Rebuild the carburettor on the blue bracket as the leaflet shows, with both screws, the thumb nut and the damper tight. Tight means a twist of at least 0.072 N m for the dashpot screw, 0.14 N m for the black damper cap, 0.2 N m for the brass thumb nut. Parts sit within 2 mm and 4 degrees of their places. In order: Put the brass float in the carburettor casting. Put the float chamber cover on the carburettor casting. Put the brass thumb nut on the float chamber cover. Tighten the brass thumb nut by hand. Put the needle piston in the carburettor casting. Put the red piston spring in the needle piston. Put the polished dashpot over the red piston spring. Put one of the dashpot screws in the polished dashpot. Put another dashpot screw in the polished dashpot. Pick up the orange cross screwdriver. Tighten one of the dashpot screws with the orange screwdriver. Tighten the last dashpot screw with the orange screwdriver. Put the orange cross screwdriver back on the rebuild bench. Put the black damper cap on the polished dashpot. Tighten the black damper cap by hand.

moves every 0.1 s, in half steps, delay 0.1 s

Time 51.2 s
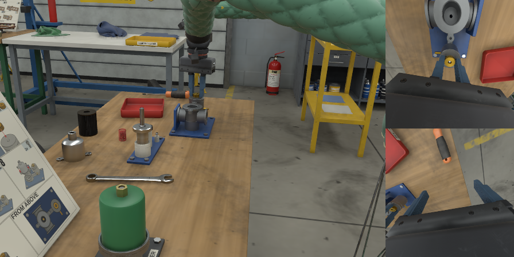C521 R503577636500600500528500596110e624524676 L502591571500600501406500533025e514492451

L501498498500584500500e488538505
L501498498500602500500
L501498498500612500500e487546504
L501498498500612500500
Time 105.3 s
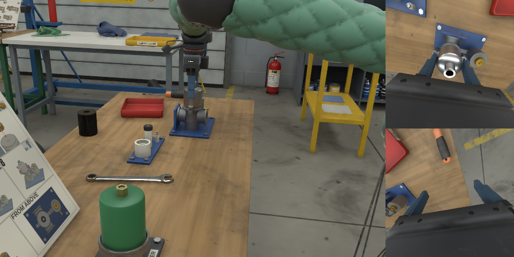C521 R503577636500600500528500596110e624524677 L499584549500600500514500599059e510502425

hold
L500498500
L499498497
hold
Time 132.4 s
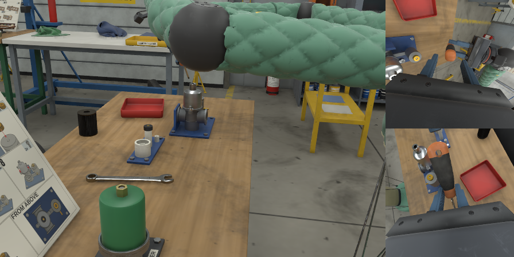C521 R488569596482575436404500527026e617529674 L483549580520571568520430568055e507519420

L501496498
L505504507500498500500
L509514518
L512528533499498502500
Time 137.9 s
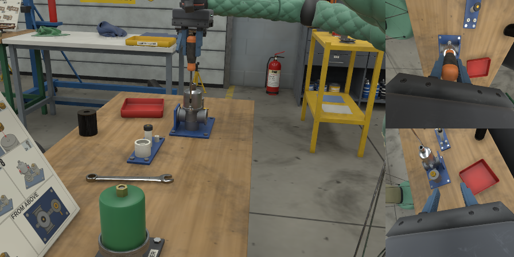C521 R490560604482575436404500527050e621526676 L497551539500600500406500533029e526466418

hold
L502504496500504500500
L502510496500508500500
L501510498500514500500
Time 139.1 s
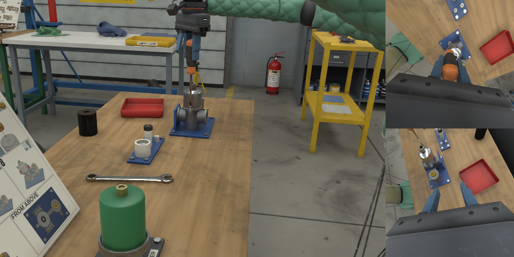C521 R490560604482575436404500527050e621526676 L497554539499600500449500586029e521475416

L502502496500604500500
L502504496501610498500e476552503
L500504496499612497500
L502504496498612499500e480544508
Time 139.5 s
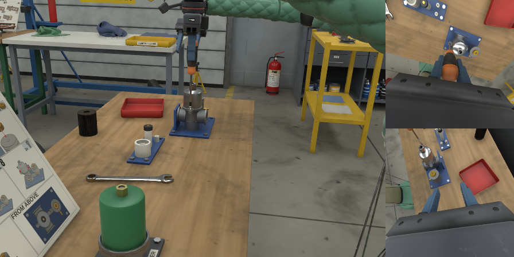C521 R490560604482575436404500527050e621526676 L497554539500600500524500597029e518483414

L502502496500614500500
L502502496500614500500e482544509
L502502496498614499500
L502502496498614499500e483542511
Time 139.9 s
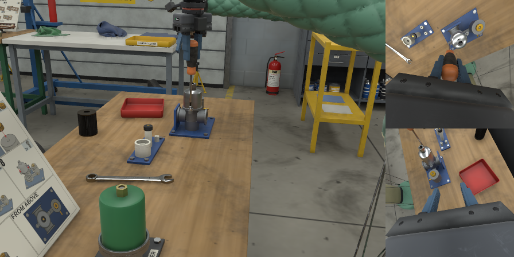C521 R490560604482575436404500527050e621526676 L497554539500600500588500548029e515490413

L500502496498614499500
L500502496500614500500e486540511
L500502496500614500500
L499502497500612500500e486538513
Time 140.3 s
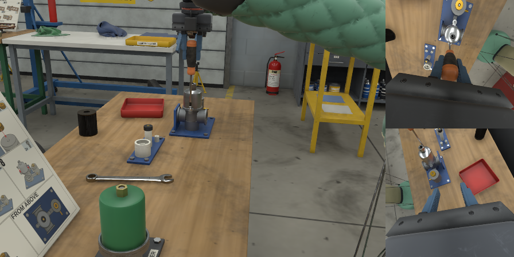C521 R490560604482575436404500527050e621526676 L497554539500600501597500477029e513495413

L501502498499614502500
L501502498499616502500e488532514
L501502498499612502500
L501502498500612500500e490530515
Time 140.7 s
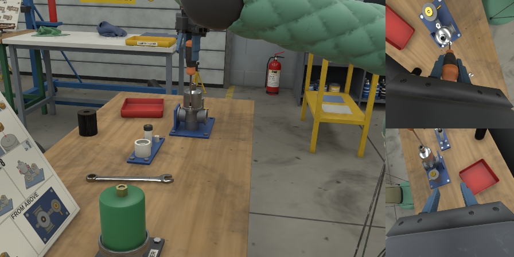C521 R490560604482575436404500527050e621526676 L497554539500600500541500409029e511503413

L501502498500616500500
L501502498500614500500e491530513
L503502499500612500500
L503502499499614502500e492530512
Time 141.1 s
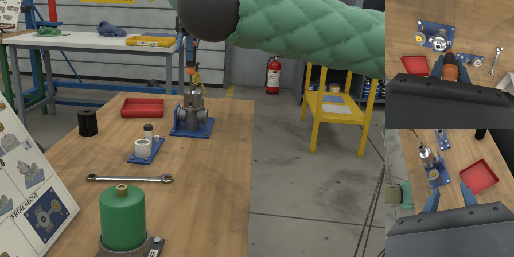C521 R490560604482575436404500527050e621526676 L497554539500600500461500408029e510507413

L503502499500612500500
L501502498500596500500e494524512
L501502498502572501500
L504502497502540501500
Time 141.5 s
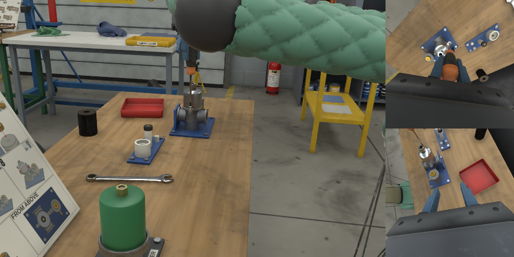C521 R490560604482575436404500527050e621526676 L497554539500600500411500454029e509511414

hold
L503502499500502500500
hold
hold
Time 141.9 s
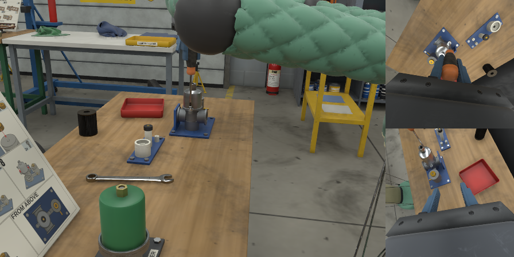C521 R490560604482575436404500527050e621526676 L497554539500600500409500459029e509511414

L501494498
L502488496500496500500
L502488496502474501500
L504492497501448503500e500492509
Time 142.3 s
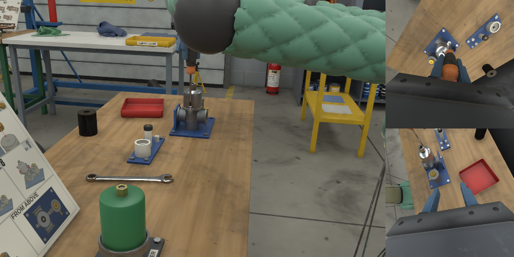C521 R490560604482575436404500527050e621526676 L497553539500600500412500453029e509511414

L502494496500420500500e502486510
L501494498500400500500
L499498497500392500500e502486510
L502498496500388500500
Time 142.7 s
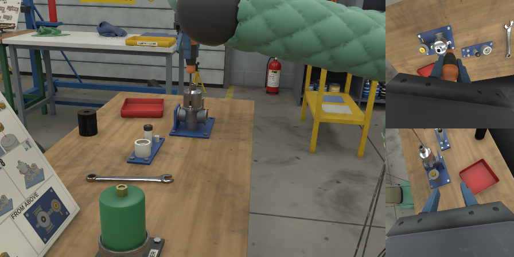C521 R490560604482575436404500527050e622526676 L497553539500600500461500408029e510506413

L502496496500388500500e503484508
L503496495500386500500
L502496496500390500500e502486510
L502496496500388500500
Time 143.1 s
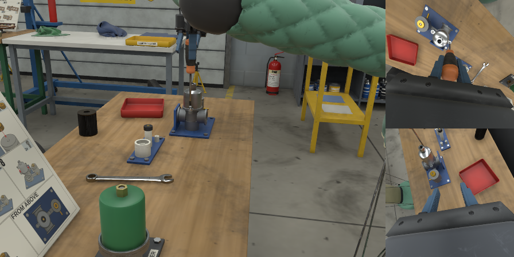C521 R490560604482575436404500527050e621527676 L497553539500600500531500405029e511503413

L504496497500388500500e503480511
L502498496500388500500
L502494496499386502500e505476512
L504496497500386500500
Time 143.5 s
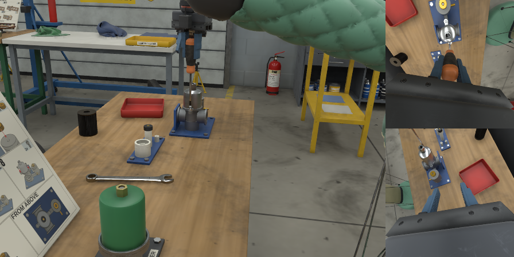C521 R490560604482575436404500527050e621526676 L497553539500600500590500457029e513497413

L504494497502388501500e506476510
L502498496500388500500
L502496496500388500500e506476514
L503498499500388500500
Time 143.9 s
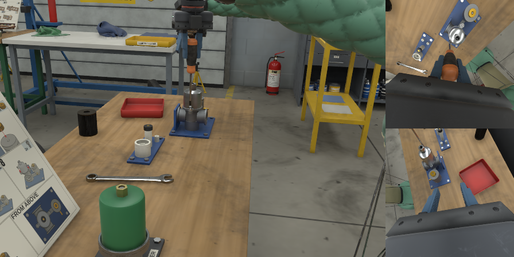C521 R490560604482575436404500527050e621526676 L497553539500600500589500546029e515489413

L504496497500388500500e508474515
L504496497500390500500
L501494498502386501500e509472518
L501496498502388501500
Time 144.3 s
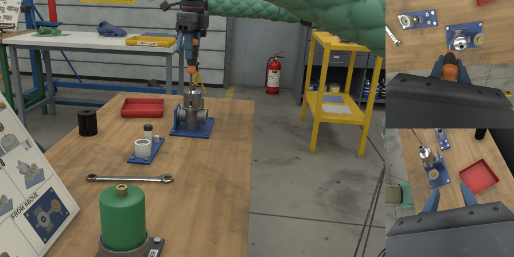C521 R490560604482575436404500527050e621526676 L497553539500600500537500593029e517484414

L503496499500388500500e510470521
L503498499500390500500
L501496498500406500500e509476522
L502500496502432501500
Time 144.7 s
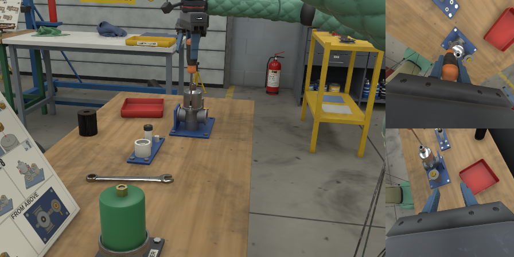C521 R490560604482575436404500527050e621526676 L497553539500600500453500588029e521475416

L502498496502462501500
hold
hold
L501496498
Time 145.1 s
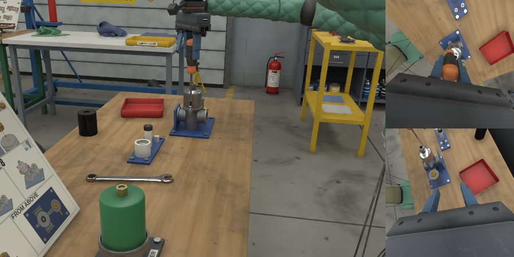C521 R490560604482575436404500527050e621526676 L497553539500600501439500579029e522473416

hold
L503500499500508500500
L504502497500516500500
L502502496500530500500
L502500496500542500500e487524511
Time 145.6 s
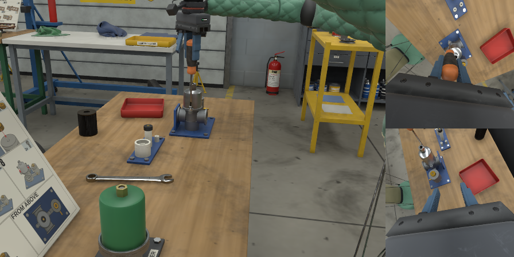C521 R490560604482575436404500527050e621526676 L497554539500600500443500582029e522474416

L502500496500554500500
L502498496500564500500
L502500496498584499500e479540505
L502500496498604499500
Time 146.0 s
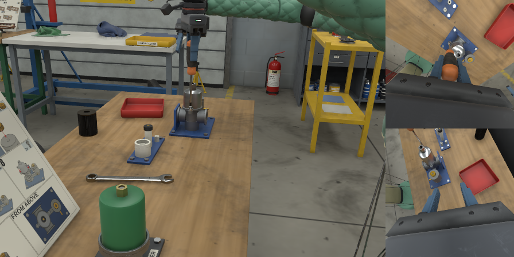C521 R490560604482575436404500527050e621526676 L497554539499600500485500599029e519480415

L503500495500614500500e479546505
L501500494501614498500
L500500496498618499500e480544508
L500500496498616499500
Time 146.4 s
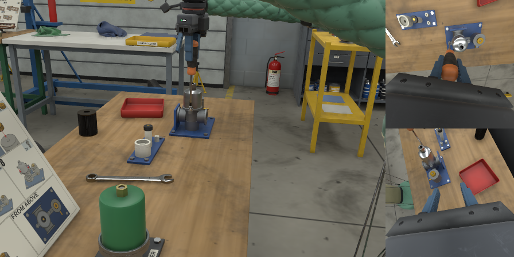C521 R490560604482575436404500527050e621527676 L497554539500600501554500584029e517486413

L500500496498618499500e484540510
L500500496500616500500
L500500496499614502500e485538515
L500500496499612502500
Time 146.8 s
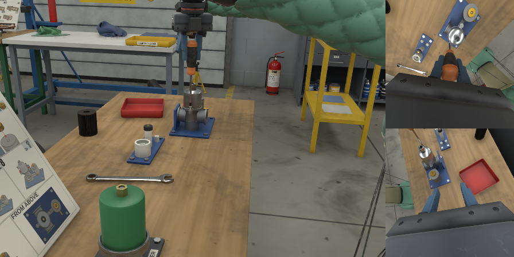C521 R490560604482575436404500527050e621526676 L497554539500600501600500504029e514495412

L499500497497612501500e487532516
L499500497497614501500
L501500498499612502500e488532519
L501500498499612502500
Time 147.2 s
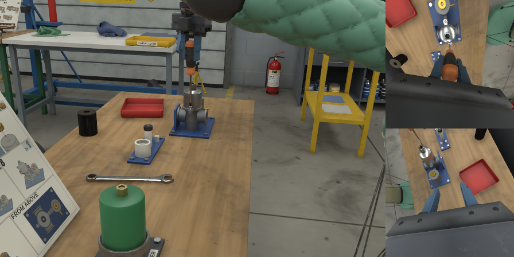C521 R490560604482575436404500527050e621526676 L497554539501600500578500438029e512499413

L501500498499612502500e490530515
L501500498499612502500
L503500499500612500500e491528513
L503500499500610500500
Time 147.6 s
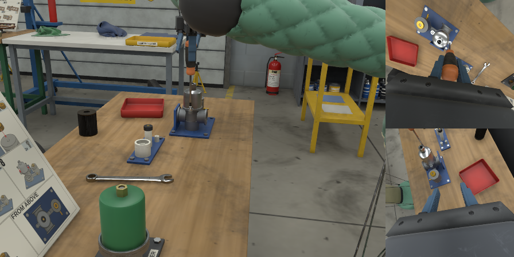C521 R490560604482575436404500527050e621526676 L497554539500600500499500400029e511506413

L503500499500614500500e492526516
L503500499500612500500
L503500499500602500500e493524514
L504500497500586500500
